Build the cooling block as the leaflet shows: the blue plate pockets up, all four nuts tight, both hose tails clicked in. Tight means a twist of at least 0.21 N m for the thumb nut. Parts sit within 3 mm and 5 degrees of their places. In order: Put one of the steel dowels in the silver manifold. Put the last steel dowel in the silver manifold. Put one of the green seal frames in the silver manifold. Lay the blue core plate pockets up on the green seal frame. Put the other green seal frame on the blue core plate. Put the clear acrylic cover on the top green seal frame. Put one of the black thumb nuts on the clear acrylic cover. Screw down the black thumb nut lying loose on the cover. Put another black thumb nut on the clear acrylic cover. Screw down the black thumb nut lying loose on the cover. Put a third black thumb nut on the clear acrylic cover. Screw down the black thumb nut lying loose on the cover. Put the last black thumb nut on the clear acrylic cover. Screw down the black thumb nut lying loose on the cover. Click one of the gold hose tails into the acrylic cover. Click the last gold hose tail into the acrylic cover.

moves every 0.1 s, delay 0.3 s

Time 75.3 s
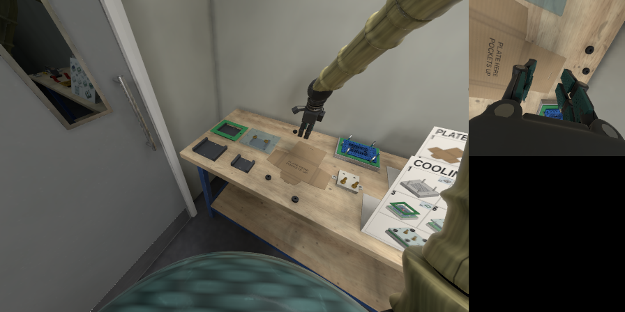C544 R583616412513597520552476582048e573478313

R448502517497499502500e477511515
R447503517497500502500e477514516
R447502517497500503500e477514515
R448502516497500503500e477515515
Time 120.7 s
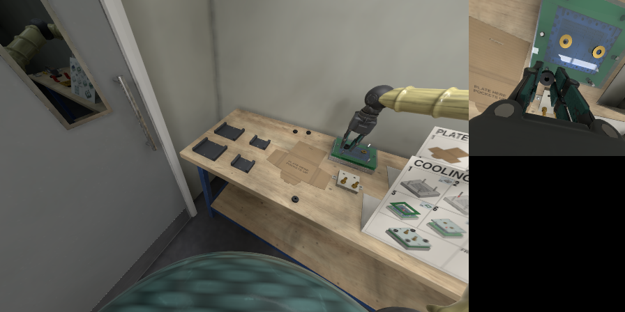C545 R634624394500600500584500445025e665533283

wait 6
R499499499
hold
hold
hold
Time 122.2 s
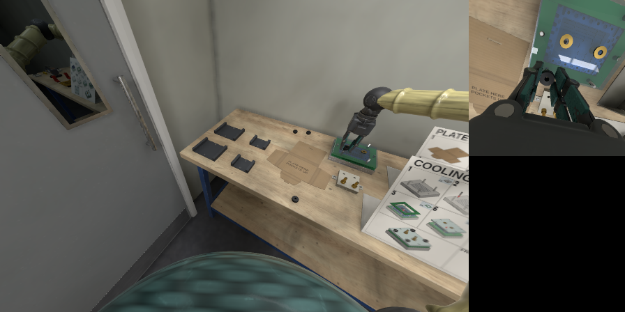C545 R634625394500600500584500445025e665533283

R499505500
R499505500
R500506500e502506501
R500505500
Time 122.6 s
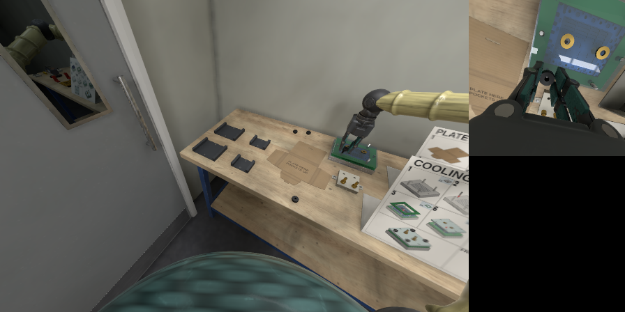C544 R634627394500600500584500445025e665534284

R500505499
R500504499
R500503500
R500502500
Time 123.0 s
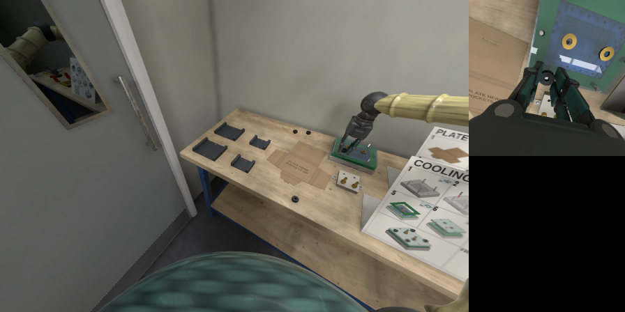C545 R634630394500600500584500446025e665536284

hold
hold
R500501500500514500504
R500499500500529500500
R500499500500541500500e496492501
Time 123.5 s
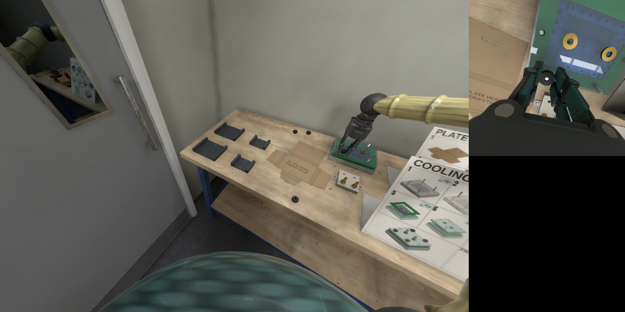C544 R634631395500600500584500445025e665536284

R500499500500548500500
R500499500500552500500e495489502
R500499500500554500500
R500499500500554500500e493487503
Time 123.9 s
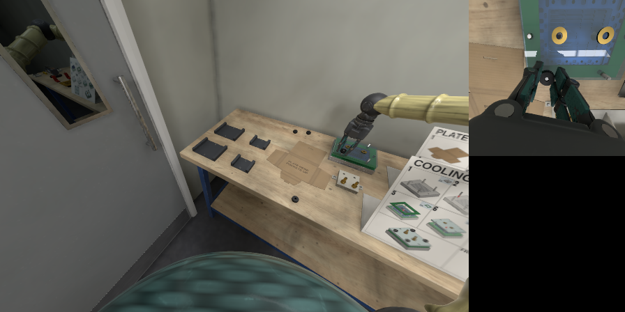C545 R634631394500600500558500419025e664533285

R500499500500554500500
R500499500500553500500e491486504
R500499500500554500500
R500499500500554500500
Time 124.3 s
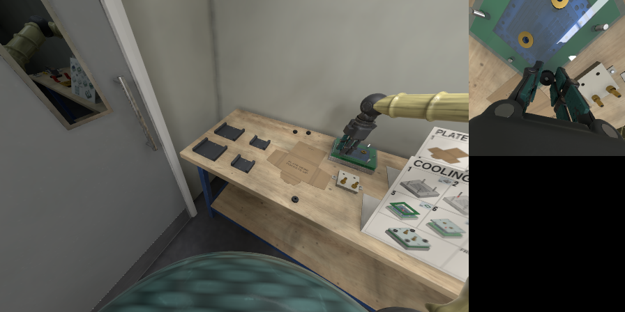C544 R634631394500600500483500401025e661529286

R500499500500554500500e487482506
R500499500500554500500
R500499500500556500500e483480508
R500499500499556500500
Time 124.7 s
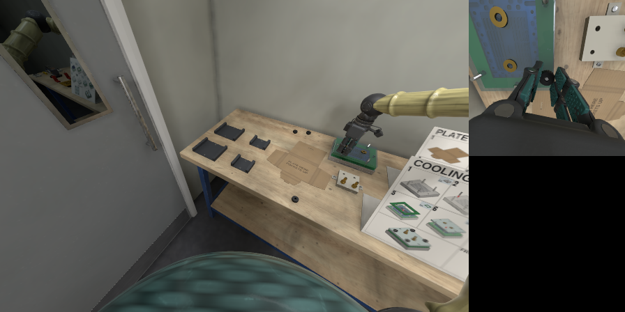C544 R634631394500600500418500443025e657521288

R500499500499556500500e479478510
R500499500500556500500
R500499500500557500500e474477511
R500498500500556500500
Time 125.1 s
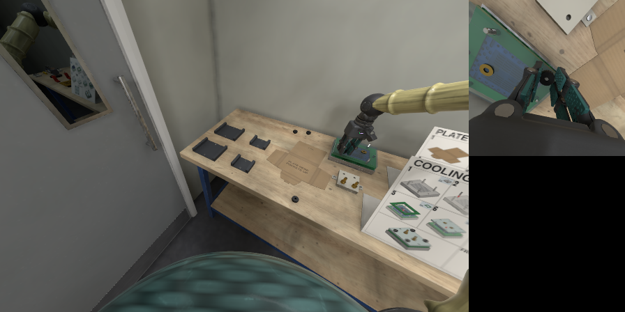C544 R634631394500600500403500523025e650513291

R500498500500556500500e470478514
R500498500500556500500
R500498500500556500500e466480517
R500498500499556500500
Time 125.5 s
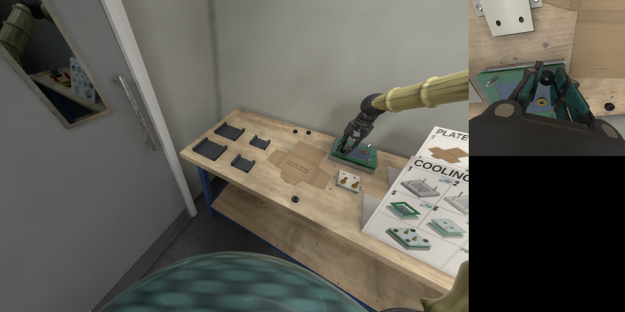C545 R633631394499600500452499588025e639503296

R500498500499556500500e463484518
R501498500500552499500
R501498500500543499500e468489515
R501498500499524499510
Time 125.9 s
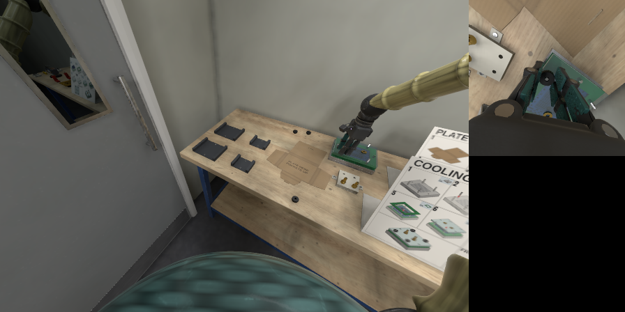C545 R633631394499600500534500594025e625495302

R501498500499494499500
R500499500500468499500e522506489
R499500499500450500500
R500500499500442500500e538516481
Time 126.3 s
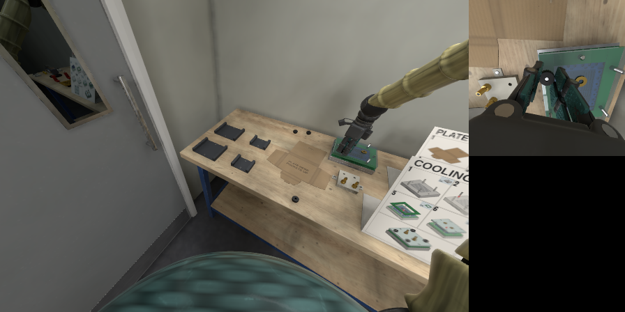C545 R634631394500600500582500558026e614491308

R499500500500441499500e537518482
R499500500500441499500
R499499500500441500500e535522484
R499500500500441500500
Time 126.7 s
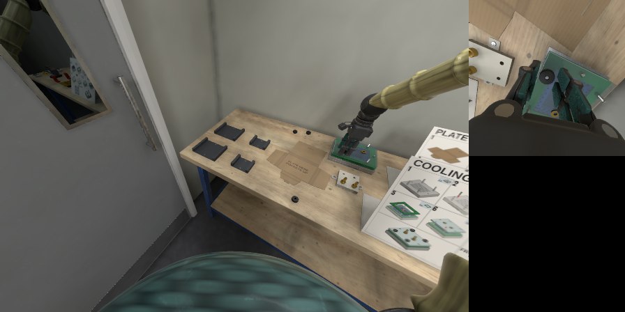C544 R634631394500600500530500596035e626495302

R500501500500441500500e531525486
R499500500500441500500
R499499499500443500500e525524488
R499499499500444499500
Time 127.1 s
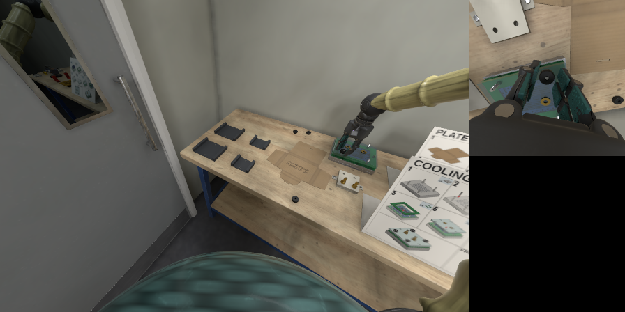C544 R634631394500600500445500583035e640504295

R499500500500445499500e519522492
R499500500500445500500
R500500500500446500500e516521493
R500500500500446500500
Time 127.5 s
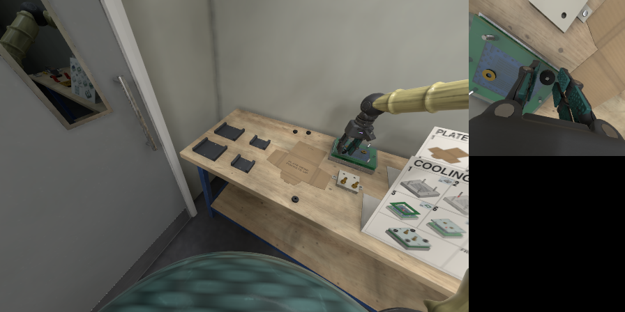C544 R634631394500600500401500512035e651514290

R499500499500446500500e512518495
R499500500500446500500
R499500500500447499500e509515496
R499500500500448500500
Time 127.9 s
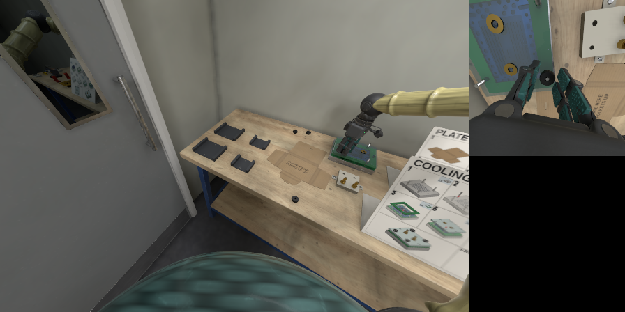C544 R634631394500600500424500435035e658523287

R499499500500449500500
R499499499501448500500e508513496
R499500499501448500500
R499500500500449500500e506512497
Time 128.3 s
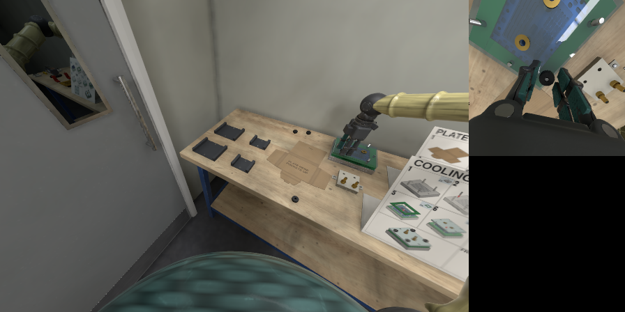C545 R634631394500600500493500400035e662529286

R499500500500449499500
R499500500500453499500
R499498500500462500483e504507498
R500499500500487500500
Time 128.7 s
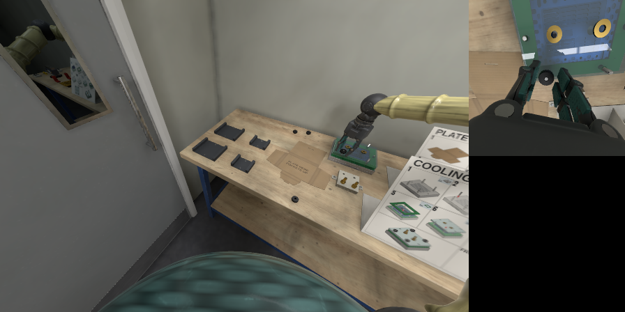C544 R634631394500600500565500424035e665535284

R500500500500517500500
R499501500500538500500e486473506
R500500500500550500500e478460509
R500500500500554500500
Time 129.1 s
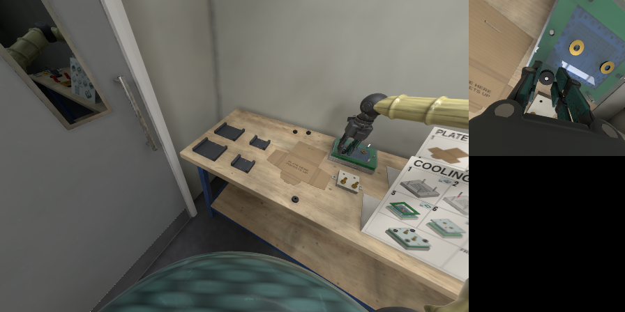C544 R634631394500600500593500464025e666537284

R500500500500555500500
R500500500500555500500
R500500500500554500500e486481507
R500500500499555500500
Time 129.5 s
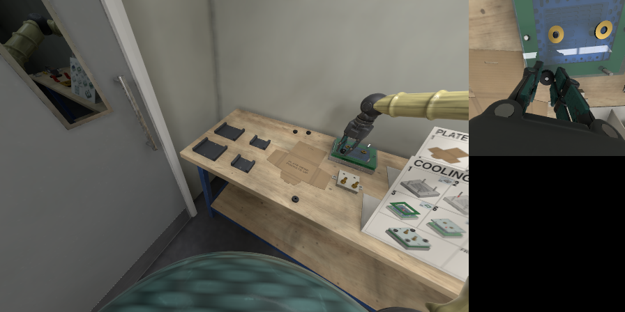C545 R634631394500600500551500414025e660525287

R500500500499555500500e483480508
R500499500500556500500
R500499500500557500500e478477510
R500499500499557500500
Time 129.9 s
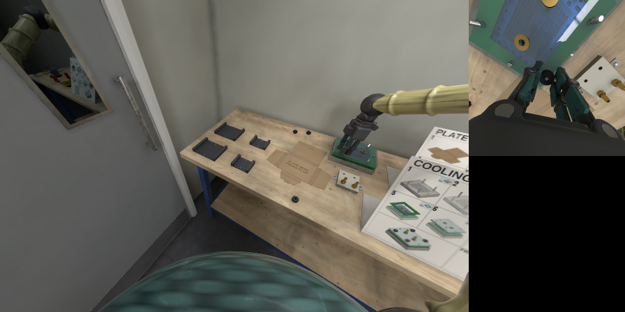C544 R634631394499600500472500404025e653517289

R500499500499558500504e472477514
R500499500499558500500
R500499500499559500500e467478517
R500499500499560500500
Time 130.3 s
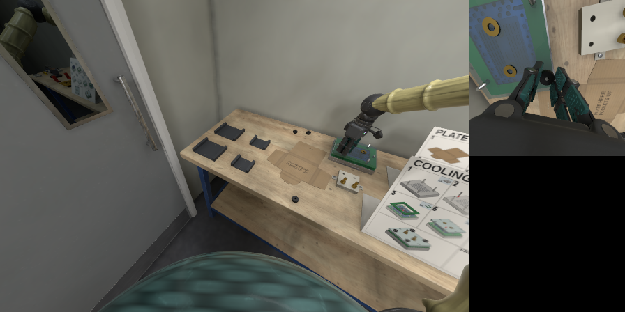C544 R634631394499600501409500458025e644507293

R500499500499560500500e462480519
R500499500499559499500
R500499500499559499500e460484519
R500499500500559499500
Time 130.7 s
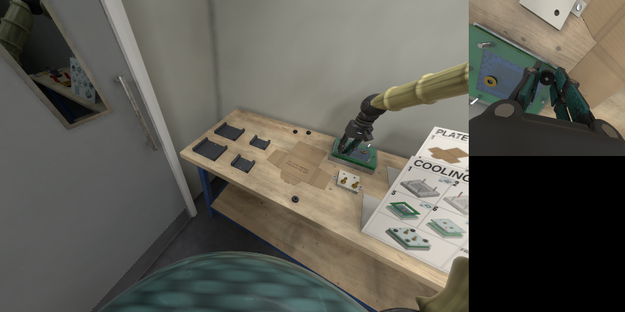C544 R634631394499600500410499544025e631498300

R501499500500560500500
R501499500499559500500
R501499500499560499500e457494522
R500499500499557499500
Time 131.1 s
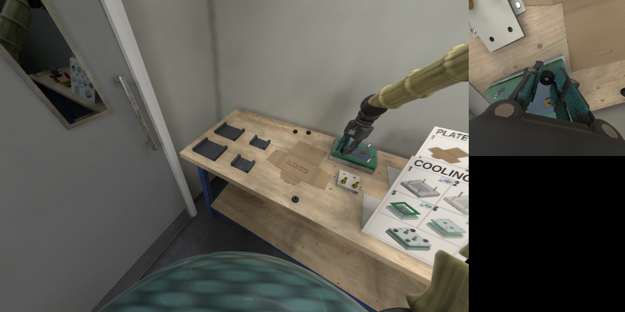C544 R633631394499600500478499598025e614491308

R501499500500549499500
R501499500500538499500
R501498500499522499500
hold
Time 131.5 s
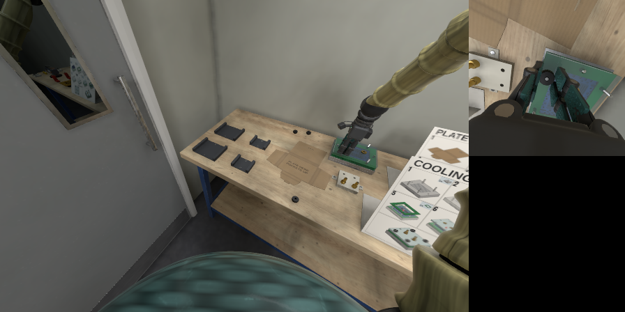C545 R634631394499600500561500579025e598489316

hold
R500499499500500500500
hold
hold
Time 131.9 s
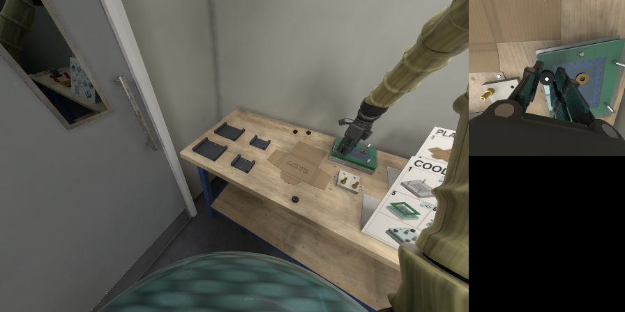C545 R634631394500600500586500551025e589489320

hold
R500499500500500500500
hold
hold
hold
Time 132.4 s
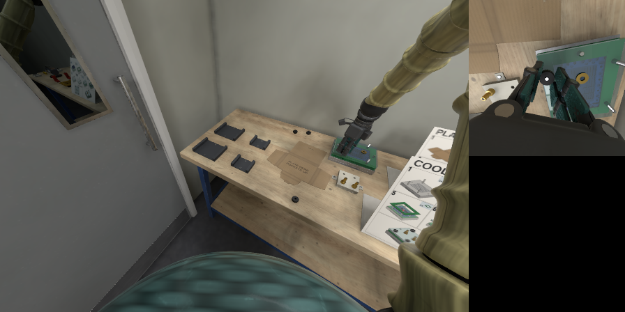C545 R633631394499600500586500551025e589489320

R500499500500496500510
R500499500500483499500
R500499500500468499500
R500500499500455500500
R500500499500445500500e540501480
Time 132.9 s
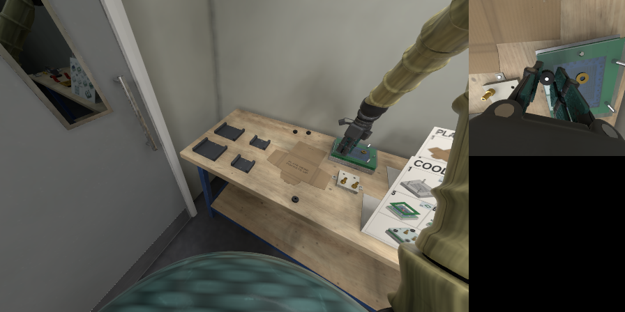C545 R634631394499600500586500552028e589489320

R500500500500441500500
R500499500500441500500e542507479
R499499500500441499500
R499500500500440499500e542512480
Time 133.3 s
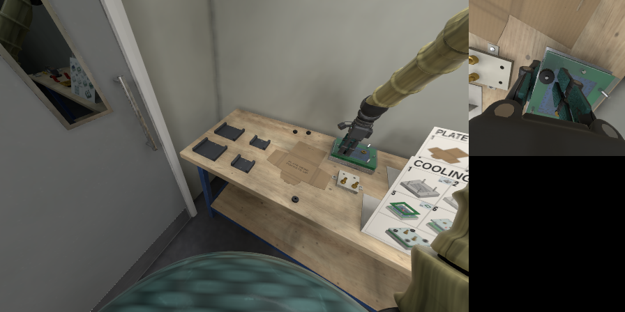C545 R634631394500600500539500592035e601489314

R499500500500441500500
R500500500500441500500
R500500499500441500500e537519482
R498499500500441500500
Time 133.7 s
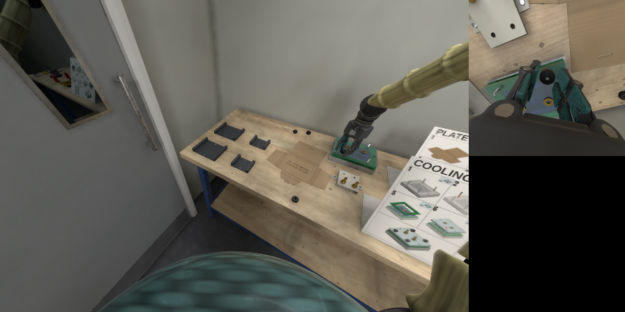C545 R634631394501600500452500588035e618493306

R499499500500441500500e535523484
R500500500500441499500
R500501500500442499500e529524486
R498500500500444500500
